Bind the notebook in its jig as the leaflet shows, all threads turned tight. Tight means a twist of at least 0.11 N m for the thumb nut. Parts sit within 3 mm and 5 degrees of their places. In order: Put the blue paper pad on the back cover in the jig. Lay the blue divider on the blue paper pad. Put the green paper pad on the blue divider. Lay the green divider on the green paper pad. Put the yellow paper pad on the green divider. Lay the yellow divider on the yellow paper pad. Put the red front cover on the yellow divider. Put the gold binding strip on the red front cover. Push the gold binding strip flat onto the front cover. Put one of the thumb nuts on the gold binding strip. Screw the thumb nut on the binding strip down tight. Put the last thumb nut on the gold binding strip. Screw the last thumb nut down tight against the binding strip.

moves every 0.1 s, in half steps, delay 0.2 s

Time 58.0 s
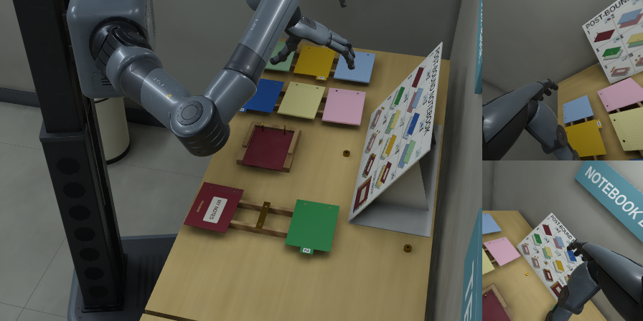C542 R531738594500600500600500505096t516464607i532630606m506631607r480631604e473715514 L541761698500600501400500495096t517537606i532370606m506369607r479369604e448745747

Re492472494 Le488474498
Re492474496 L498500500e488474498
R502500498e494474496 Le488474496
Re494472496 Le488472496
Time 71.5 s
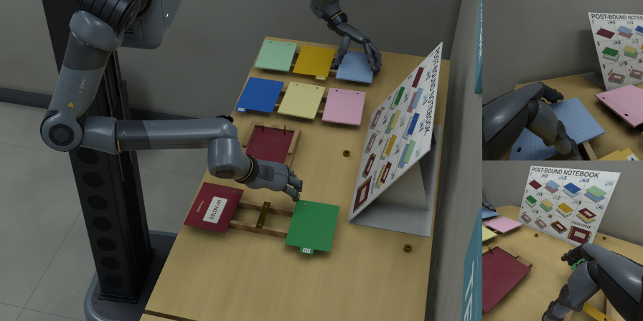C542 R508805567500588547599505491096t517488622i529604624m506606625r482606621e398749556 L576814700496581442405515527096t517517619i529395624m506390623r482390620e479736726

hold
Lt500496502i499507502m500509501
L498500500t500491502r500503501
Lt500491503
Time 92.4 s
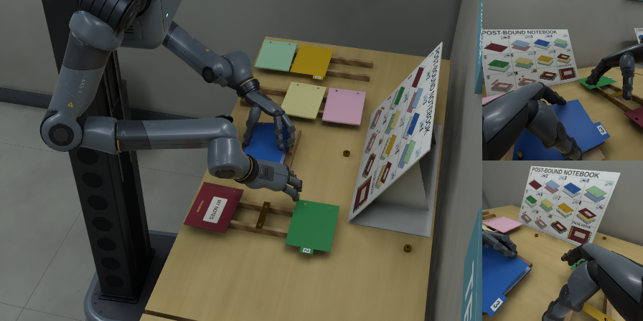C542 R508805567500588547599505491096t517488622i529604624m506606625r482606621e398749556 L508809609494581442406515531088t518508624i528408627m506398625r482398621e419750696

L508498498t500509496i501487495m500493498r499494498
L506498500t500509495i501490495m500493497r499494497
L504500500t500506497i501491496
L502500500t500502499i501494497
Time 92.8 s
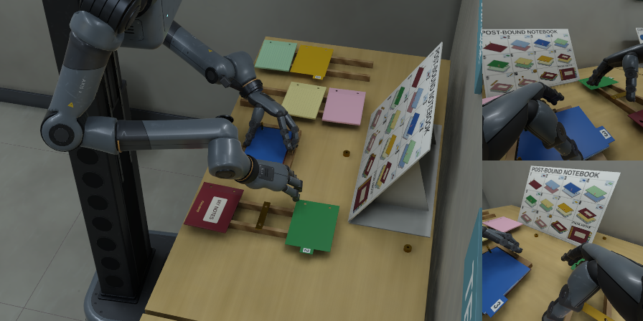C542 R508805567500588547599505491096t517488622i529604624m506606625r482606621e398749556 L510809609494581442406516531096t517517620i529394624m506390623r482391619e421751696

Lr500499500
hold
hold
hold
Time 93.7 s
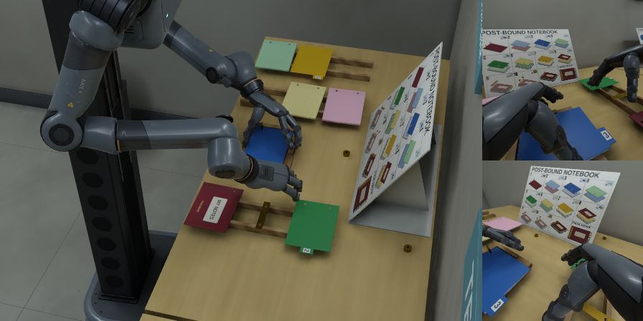C542 R508805567500588547599505491096t517488622i529604624m506606625r482606621e398749556 L510808609494581442406516531096t517519619i529392623m506387621r481388618e421751696

L501448524
L504466558t500495502i500502501m500501500
L507488590500498500500t500499500i500500501m500501500
L510498604
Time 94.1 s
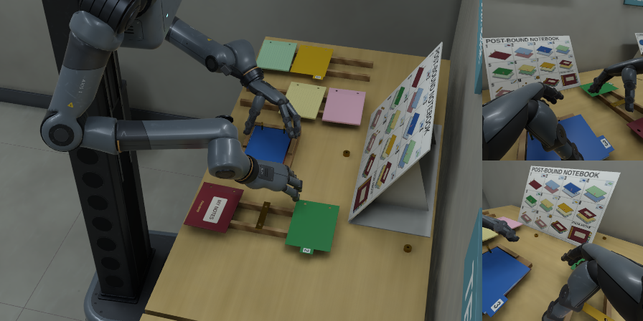C542 R508805567500588547599505491096t517488622i529604624m506606625r482606621e398749556 L510798613495581442406516531096t517514622i529394623m506392624r482392621e419749703

L510502610498498502500t500501500
L510504610500496502500m500501501
L510504608
L508506608500498500500
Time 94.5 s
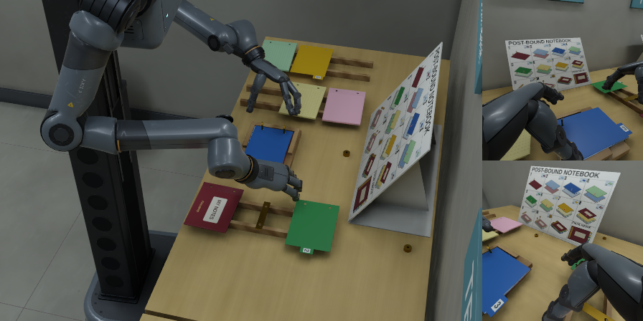C542 R508805567500588547599505491096t517488622i529604624m506606625r482606621e398749556 L512798633495581442406515529096t517513622i529395624m506392624r482393621e421742718

L508506608
L510508608500498500500
L510508608500496500500
L508508606
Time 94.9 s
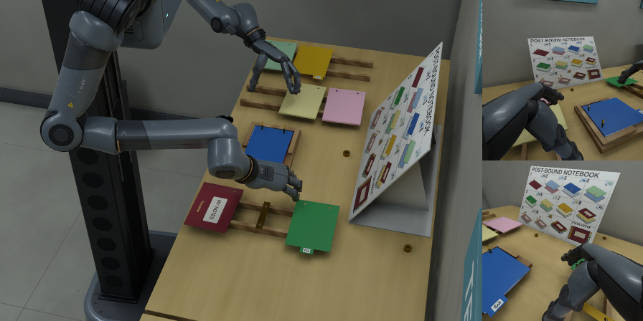C542 R508805567500588547599505491096t517488622i529604624m506606625r482606621e398749556 L514799660496581441405515528096t517513622i529395624m506393625r482393621e429721742

L508508602
L507508596500498500500
L507508590
L507510586502498502500
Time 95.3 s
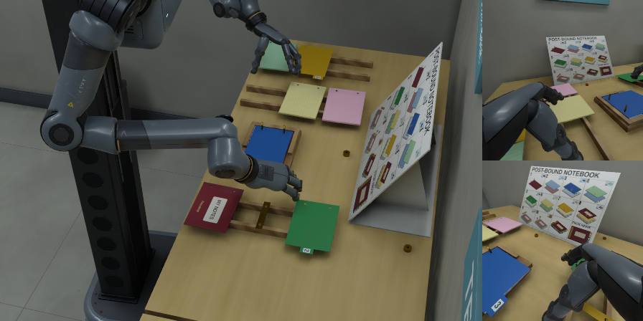C542 R508805567500588547599505491096t517488622i529604624m506606625r482606621e398749556 L516800680497581441405515526096t517513622i529395624m506393625r482393621e440706752

L507510586
L505510586
L505510582
L504510564498498500500
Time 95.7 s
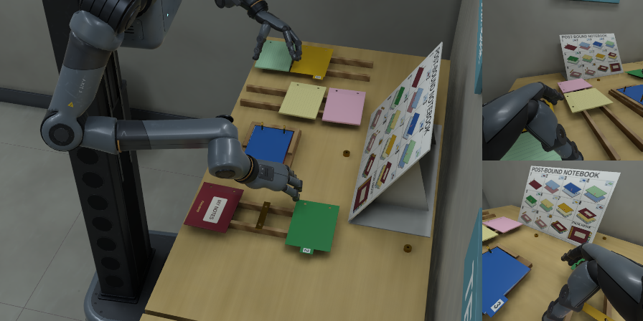C542 R508805567500588547599505491096t517488622i529604624m506606625r482606621e398749556 L518802703498581442404515524096t517513622i529395624m506393625r482393621e452694755

L504508544
L501504520
hold
L500500500
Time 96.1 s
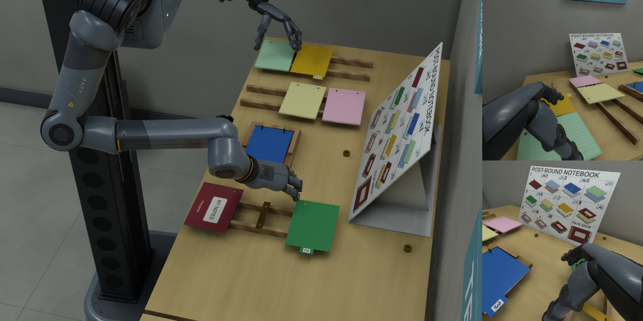C542 R508805567500588547599505491096t517488622i529604624m506606625r482606621e398749556 L519804716498581441404515523096t517513622i529395624m506393625r482393621e454694754

hold
L500502498t500502499i500496498m500497499r500498499
L496508496t500508496i501490495m500492495r499492495
L494514494t500509495i501489494m500492495r499492495
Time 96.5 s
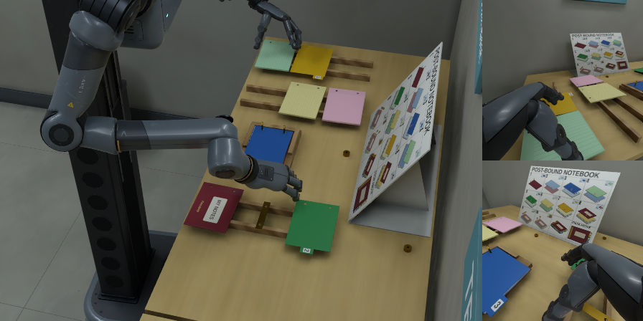C542 R508805567500588547599505491096t517488622i529604624m506606625r482606621e398749556 L519804716498581441404515523096t517513622i529395624m506393625r482393621e454694754

L490520492502502500500
L490522490t500502498i501493496
L492520494
L494516496500500502500
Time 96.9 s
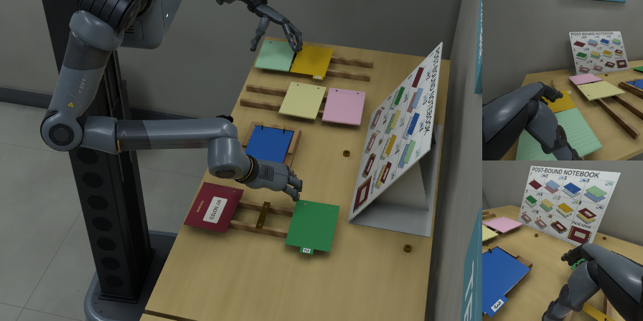C542 R508805567500588547599505491096t517488622i529604624m506606625r482606621e398749556 L517807714498581441404515524096t517521617i530389621m506385620r481385616e454696754

L498514498i500496497
L502512500i500496497
L506506498i500496497
L510502498i500496497
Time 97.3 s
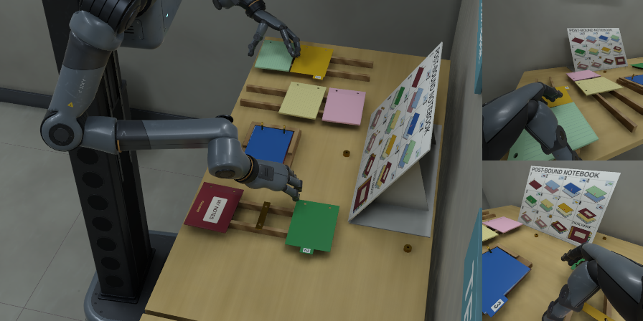C542 R508805567500588547599505491096t517488622i529604624m506606625r482606621e398749556 L516811714497581442404514524096t517521617i530388621m506384620r481384616e453701753

L512502498i500496497
L512500498i500497497
L508494498i500497497
L502488500t500498502i500504502m500503502r500503502
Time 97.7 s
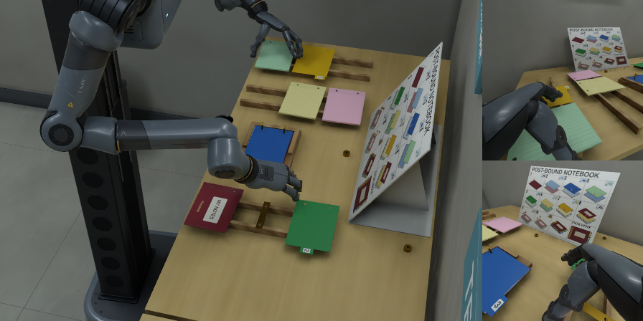C542 R508805567500588547599505491096t517488622i529604624m506606625r482606621e398749556 L518811713498581442404515524096t517521617i530388621m506384620r481383615e454701753

L498482504t500496503i499506502m500505503r501505503
L496482510m500505503r501505503
L494486514t500494504i500502501m500505503r501505503
L494488514t500499500i500501501r500504502
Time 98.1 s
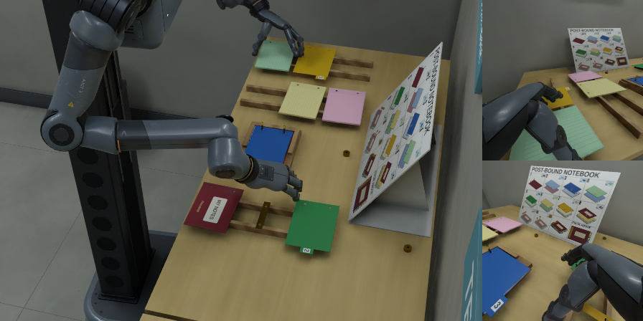C542 R508805567500588547599505491096t517488622i529604624m506606625r482606621e398749556 L519809713497581442404514524096t517520618i529391622m506387621r481386617e454699754

Lt500500499i500502501m500503501
Lt500507496i500501500r500502501
Lt500501499i500499499
Lt500497502i500499500
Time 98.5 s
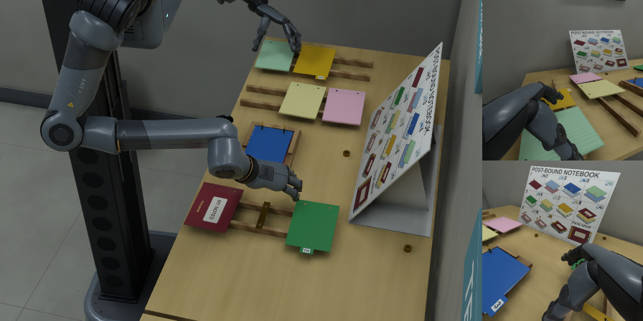C542 R508805567500588547599505491096t517488622i529604624m506606625r482606621e398749556 L518806716497581442404514524096t517516620i529394624m506392624r482392620e454696754

Lt500495502
Lt500498501i500499500
L500502500t500498501
L496508498500500498500t500496501i500502500m500501500
